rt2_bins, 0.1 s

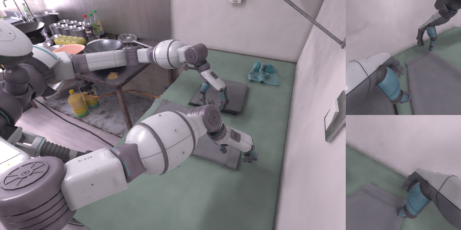R 984 -142 74, 9 18 -98, 94 -33 3, 61, tips 21 18 153, 30 98 155, 5 99 155. L 923 118 102, -7 -20 -98, -86 51 -4, 61, tips 21 -17 153, 29 -98 154, 6 -99 154. Base. Camera 785 -590 697, -6 73 -68, 100 3 -5

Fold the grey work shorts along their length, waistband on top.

0 128 128 126 128 128 128 124 128 128 128 128 128 128 128 128 128 137 119 127 128 128 129 123 128 128 128 128 128 128 128 128 128 128 128 128
